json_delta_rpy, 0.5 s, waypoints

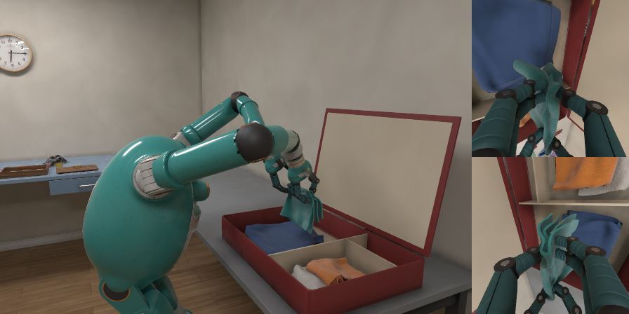R 540 -64 253, 40 31 -87, -81 -32 -49, 5, tips 0 -10 142, 12 13 145, -12 12 145. L 498 53 252, 52 6 -85, 80 32 51, 7, tips 0 13 144, 12 -11 144, -12 -11 145. Base. Camera 239 -1210 608, 4 98 -18, 100 -4 0

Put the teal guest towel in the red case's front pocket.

{"right": {"position": {"x": 0.0, "y": -0.3, "z": 0.4}, "rotation": {"roll": 0.0, "pitch": 0.0, "yaw": -0.1}, "grip": 0.00, "thumb": {"thumb_x": 0.0, "thumb_y": 19.1, "thumb_z": -10.6}, "index": {"index_x": 0.0, "index_y": -17.4, "index_z": -7.5}, "middle": {"middle_x": 0.0, "middle_y": -16.3, "middle_z": -7.4}}, "left": {"position": {"x": -0.5, "y": 0.9, "z": 1.0}, "grip": 0.00, "thumb": {"thumb_x": 0.0, "thumb_y": -23.0, "thumb_z": -12.2}, "index": {"index_x": 0.0, "index_y": 15.2, "index_z": -6.6}, "middle": {"middle_x": 0.0, "middle_y": 15.8, "middle_z": -6.7}}, "base": {"forward": 28.5, "left": -69.0, "turn_left": -0.1}}
